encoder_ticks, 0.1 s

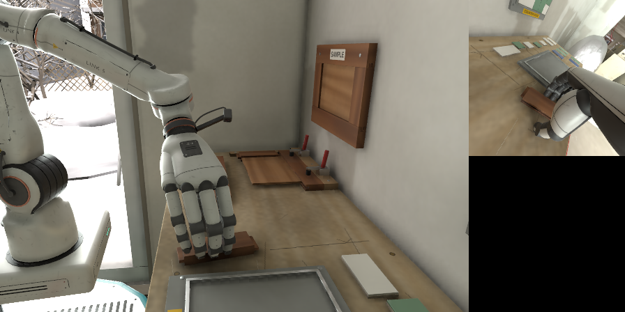R joints 17 -12 129 -67 59 80, 453 -261 29, 9 -11 -99, 13 -98 12, 74, tips 21 19 176, 30 114 178, 5 115 178, -18 115 173, -39 117 155. Torso joints 194. Camera 383 -781 356, 19 93 -32, 98 -20 0
2247,1908,3515,1284,2721,2953,74,21,19,176,30,114,178,5,115,178,-18,115,173,-39,117,155,194

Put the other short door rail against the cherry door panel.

2297,1922,3483,1401,2695,2844,74,22,19,176,30,114,178,5,114,178,-18,114,173,-39,117,155,194
